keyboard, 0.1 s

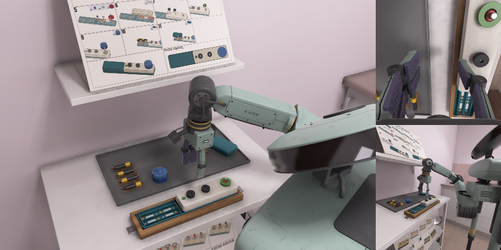R 29 663 786, -5 100 3, 45 5 -89, 58. Base. Camera 1611, 1 55 83, 100 -1 0

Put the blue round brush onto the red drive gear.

> a21 f4 w6 i2 j1
